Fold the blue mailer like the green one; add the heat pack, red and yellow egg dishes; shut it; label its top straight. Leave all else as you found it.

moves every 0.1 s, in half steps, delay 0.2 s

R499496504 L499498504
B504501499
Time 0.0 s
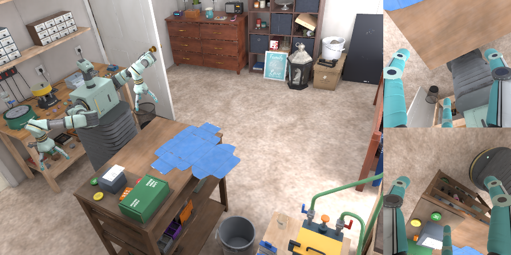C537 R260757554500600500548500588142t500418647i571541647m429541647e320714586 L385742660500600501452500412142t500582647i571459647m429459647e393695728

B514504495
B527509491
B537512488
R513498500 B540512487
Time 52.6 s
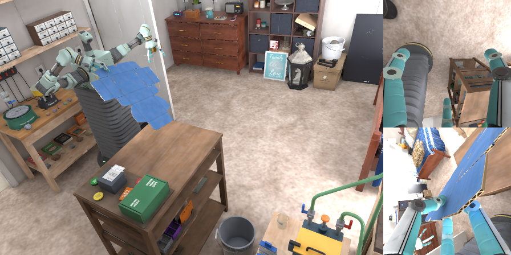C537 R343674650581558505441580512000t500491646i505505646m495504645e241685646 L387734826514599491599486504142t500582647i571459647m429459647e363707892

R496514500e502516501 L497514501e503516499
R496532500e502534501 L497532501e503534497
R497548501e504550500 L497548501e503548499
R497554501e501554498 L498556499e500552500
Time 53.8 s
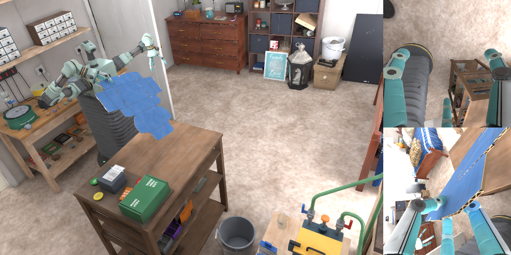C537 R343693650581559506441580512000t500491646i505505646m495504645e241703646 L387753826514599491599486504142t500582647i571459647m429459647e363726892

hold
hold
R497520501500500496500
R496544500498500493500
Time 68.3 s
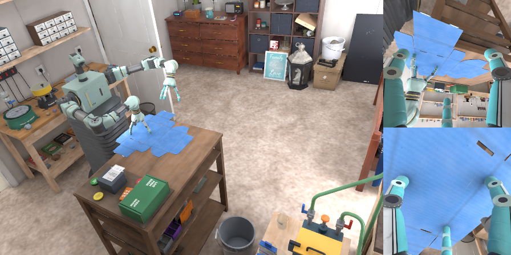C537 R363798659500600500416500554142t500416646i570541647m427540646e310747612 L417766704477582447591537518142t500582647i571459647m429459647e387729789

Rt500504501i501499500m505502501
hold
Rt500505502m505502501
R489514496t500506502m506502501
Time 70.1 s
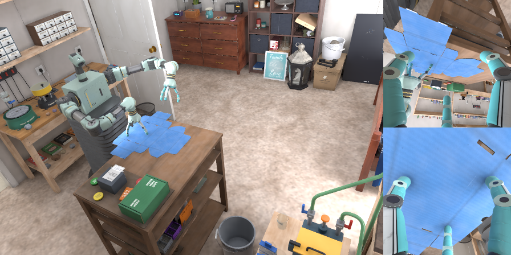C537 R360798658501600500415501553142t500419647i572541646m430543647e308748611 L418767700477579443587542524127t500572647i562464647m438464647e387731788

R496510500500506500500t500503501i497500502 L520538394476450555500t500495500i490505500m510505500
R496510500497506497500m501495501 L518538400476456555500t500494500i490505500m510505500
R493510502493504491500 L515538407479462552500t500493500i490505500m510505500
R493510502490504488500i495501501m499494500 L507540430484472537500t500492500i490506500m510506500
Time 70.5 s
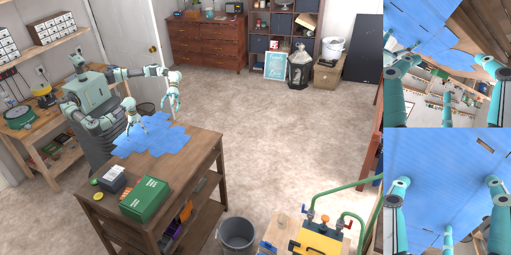C537 R360798658501600500416501555142t500419647i573540646m431543647e308748611 L423775679476559423553574541103t500563647i550471647m450471647e389746775

R491510501490504486500t500502500m499493500 L500538453490484522500t500491500i490506500m510506500
R493508502488504485500i495501501m498493500 L493538474t500491500i490506500m510506500
R493508502488504485500i494502502 L491536484t500492500i496503500m505503500
R494508500490504486500i494502501m499493501e497498497 L489534490500498500500t500491500i496503500m504503500
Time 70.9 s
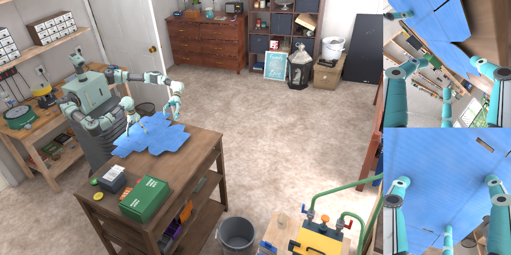C537 R360798658508600495417509555142t500418647i573540646m431543647e307748610 L424782667477547415529587540082t500555647i540477647m460477647e389754768

R494506500493504489500e496494494 L492526493t500488500
R496506499t500503502i495501501m499494501 L493514495500500500500t500495499i491505498m509505498
Lt500498500i498500500m501500500
Lt500495499i495502499m505502499
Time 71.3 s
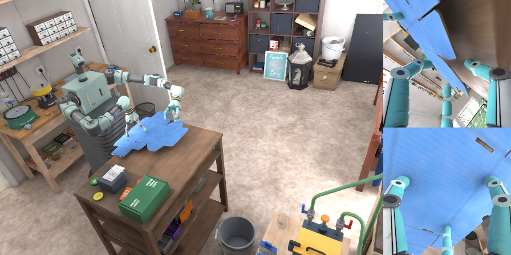C537 R359798659517598489418520554142t500418646i571541646m429540646e307747609 L423788664478546414528587540065t500543647i534481647m466481647e388758767

Lt500497500i503498500m497498500
Rm501496502 Lm498499500
L494498493t500496500i497502500m503502500
Ri496500502 L492496482i497502500m503502500
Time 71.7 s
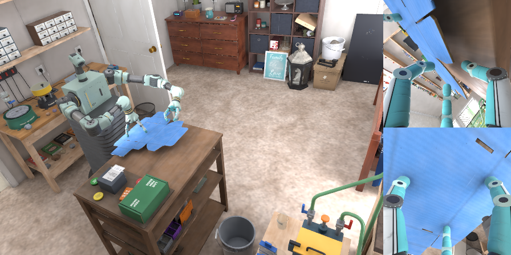C537 R359798659518598489419521554142t500418647i571541646m428540646e307746609 L423789664478546414528587539056t500538646i530482646m470482646e388759766

L484496468499498497500t500495500m504502500
Rm501497501 L480496456498498495500t500496500i497502500m504502500
L478498456498498495500t500496500i497502500
Rm502497501 L482496461t500496500i497502500m503502500
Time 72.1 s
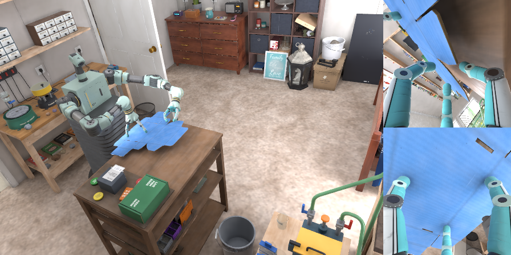C537 R359798659518598489419521554142t500418647i571542647m428540647e307746609 L421789660478546414529587539049t500533646i528484646m472484646e388759764

Ri496499501 L486496474499498497500t500496500i497502500m503502500
Rt500502500 L492496486t500496500i497502500m503502500
Lt500496500i497502500m503502500
Lt500496500i497502500m503502500
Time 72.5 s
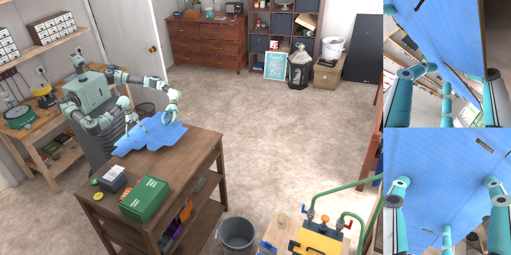C537 R359798659518598489419521554142t500418647i571541647m429540647e307746609 L419789654480545413530587539040t500528646i525486646m476486646e387760761

Rm502497501 Lt500496500i497502500m503502500
Ri497499501 Lt500496500i497502500m503502500
Rm502498500 Lt500496500i497502500m503502500
Lt500496500i497502500m504502500
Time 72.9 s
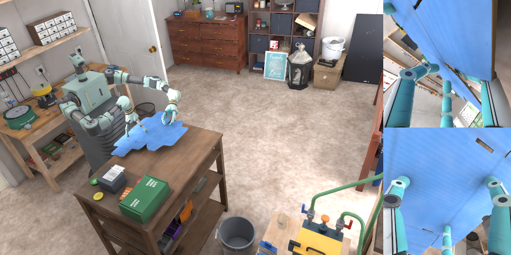C537 R359798659518598489419521554142t500418646i571541646m429540647e307746609 L419789653481545413530587539033t500524646i522488646m479488646e387760761

R496498499t500509501i492495501m507496500 Lt500496500i497502500
R496482499t500513501i489493501m512493501 L497500501t500496500i497502500m504502500
R499470497t500513500i489493500m512493501 L499502502499500502500t500496500i496502500m504502500
R504466500501500503500t500509499i491494499m511494500 L499504502501500503500t500501500
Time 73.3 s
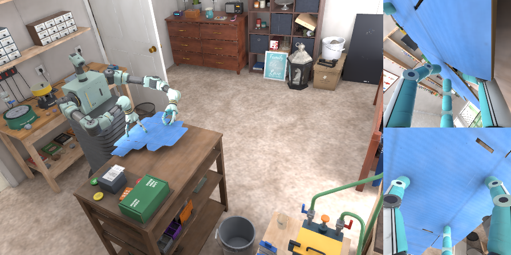C537 R359798659518598489419521555141t500422647i568540647m431539646e307746609 L419789654481545413530587539023t500519646i518490646m483490646e387760761

R509472499502500505500t500505500i491495500m510495500 L499506504i496502500m504502500
R513484500505498508500t500504500i490494500m510495500 L499506504502500501500i496502500m504502500
R515492499505498508500t500504500i489494500m511494500 L500508504501500503500m504502500
R517496500505498508500t500506500i490494500m510494500 L500506504i496502500m504503500
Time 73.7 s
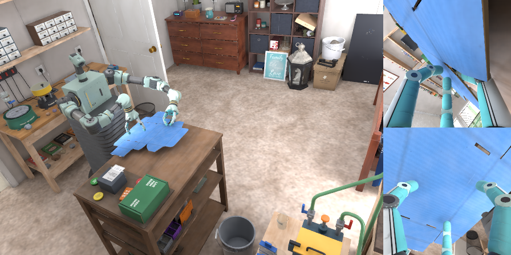C537 R361793658515598490419519555112t500434647i555532647m446531647e308742610 L419790654480545413529587539017t500519647i514492646m487492646e387760761

R515496499505498508500t500508500i490494500m510494500 L500508504501500503500i496502500m504503500
R515496499506498507500t500509500i490494500m510494500 L500506504i496502500m504503500
R515498499506500507500t500509500i490494500m510494500 L499506504502500501500i496502500m504502500
R518498498505500508500t500509500i489494500m510494500 Li496502500m504502500
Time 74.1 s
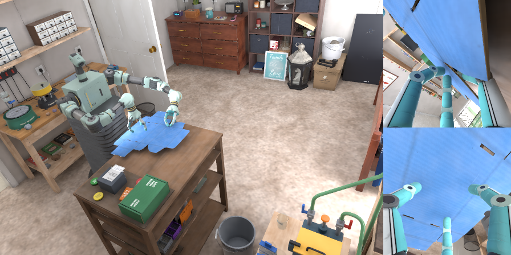C537 R364793658509599494417511555088t500442647i543525647m458524647e310741612 L420792655479546413528588539011t500519647i510494646m492495647e387761761

R515498499505498508500t500509500i489494500m511494500 Li496502500
R515496499505498508500t500511500i489494500m511494500 Lt500499500i499501499m501501499
R513500499506498507500t500512500i489494500m511494500 Lt500494498i493504495m508504495
R511504498504500506500t500512500i495497500m505497500 Lt500486494i483509488m518509487
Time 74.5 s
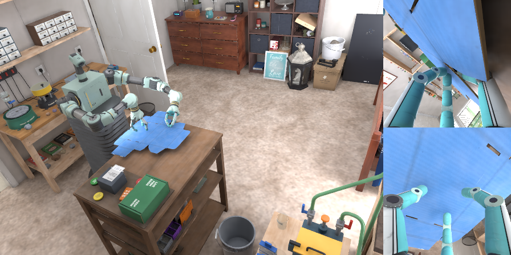C537 R368793658504600497416505554062t500453647i531518647m469518647e312741615 L420793655479546414528587540007t500519646i507496647m494497647e387761760

R507510498t500512500i495497500m504497500 L496496500499500497500t500479488i474514479m526514478
R502516501501500503500t500512500 L492494499494500493500t500479488i473515478m527514477
R500520500t500507498i489494496m511494496 L491492501488500487500m527514477
R497522501t500515494i479488489m521488489 L489492500487500484500
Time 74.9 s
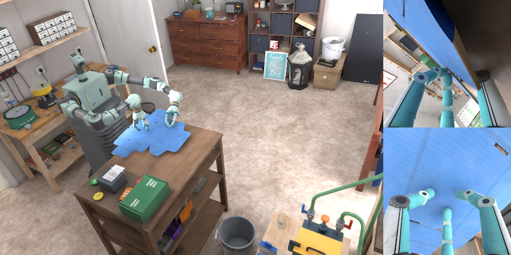C537 R370794658501600500416500554043t500466647i523513647m477513647e313741616 L420793655479546414528587540002t500516645i506497645m495499646e387761761

R496520500t500517492i478487487m523487487 L491490501485502482500t500479488
R496518500t500510496i488493493m512493493 L489490500486504480500
R496514499t500492506i515509508m485509508 L489486502485510477500
R496510500t500486508 L487478506483522470500
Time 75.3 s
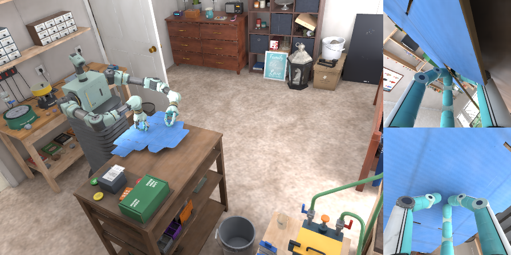C537 R370797658500600500416500554005t500483641i506503639m494503639e313743616 L419792655482540410536588532001t500516645i505498645m495499645e386765764

Rt500483510 L485470507481532465500
R496510499t500482508i511507504m490507504 L482468508482536461500
Rt500483507i510507504m491506504 L479468509485536460500
Rt500483505i509506503m492506503 L478466509485536460500
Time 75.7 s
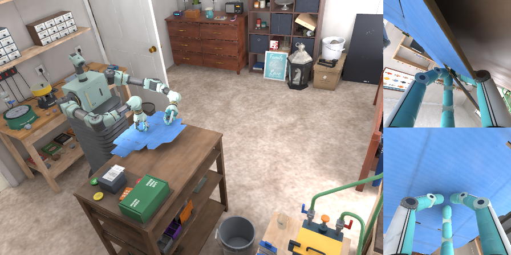C537 R370798659501600500416500554020t500482644i516508644m484509645e313744616 L417788657477533408557581514001t500516646i504499645m495501645e385767764

Rt500483504i508505503m492505503 L475468510485532460500
Ri507505502 L474470512484530462500
Rt500486503m493504502 L472472513486526463500
Rt500488503i506504503 L470474512486522463500
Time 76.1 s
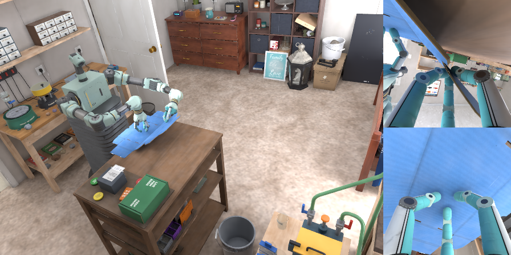C537 R370797659501600500416501554032t500476646i521512646m480512646e313744616 L414783659466530411577563492001t500516646i504501644m494502645e386765763

L467476514485520465500
Rt500491503 L467480515485520465500
R494516498498500499500m495502502 L465484515485518465500
R494514498497500497500t500493502 L465488515483516464500
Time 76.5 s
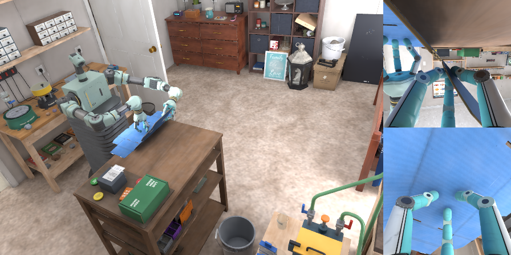C537 R370797659501600500416501554037t500472647i522513646m478514646e313744616 L409779662461530413587542475001t500516646i504501644m494502645e386764767

R494514498493500489500t500494502 L462492516483512466500
R492514499489500483500t500497501m496501502 L461496518483510466500
R491514501485500477500t500503499 L460500517483510466500
R491514501481500472500t500507498m497500502 L460506517483510466500
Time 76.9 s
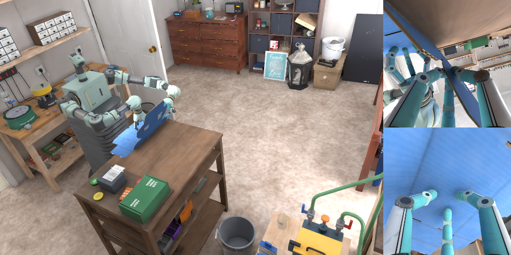C537 R370797659505600497416506554041t500467649i522514646m477514647e313744615 L404776666460529413591517464001t500516646i504501644m494502645e385766774

R492516499478502466500t500507498e490502488 L462510516483510466500
R492516499477500464500t500505499i505503503e493492491 L462514516485508467500
R492518497475500463500m497500503e499480497 L465518515485508467500
R492520497477500464500i504503503e503476503 L465522513485508465500
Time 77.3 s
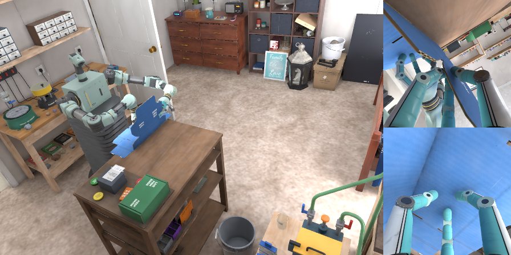C537 R369796659524596485419528552036t500474647i522513646m478513646e311742613 L398776670461527412590491458001t500515645i504501644m494502645e383770781

R494520498476502466500e510472508 L468526512485506467500
R494520498478502466500m497503502e513466516 L471528510486504469500
R496518499481500470500e520450527 L473528509489504472500
R499518497486500476500i504507503m497506502e523438536 L478526507491504478500
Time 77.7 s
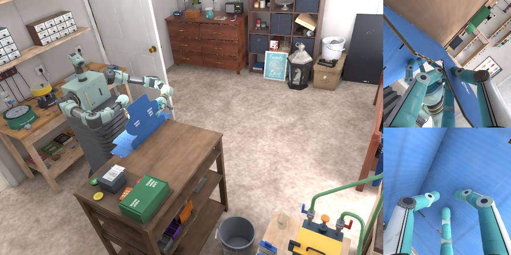C537 R368796660545585472428553546032t500475647i522509646m478509647e312734615 L392777673464524410584466457001t500515645i503501644m494502645e380774787

R498516493491500484500i505509503m496507503e519444535 L485524501495502483500
R498516493i505509503m496508503 L490520498
R498514493498500499500
Ri505511504m495510504 L498516493
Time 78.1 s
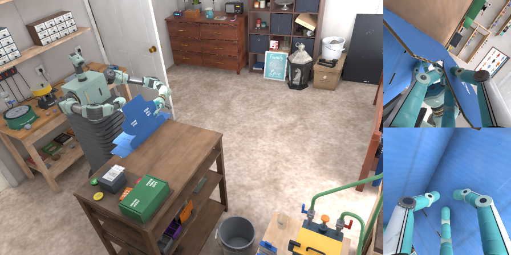C537 R368797660556575465437566540031t500475647i522507646m479508646e315725619 L389779675465522409577452459001t500515645i503501644m494502645e378776790

Ri505512504m495511504 L498516493
R498512493i505513504
R495506496500502500500i505514503m495512503 L498516495
R489498502498502499500i505514503m495513503
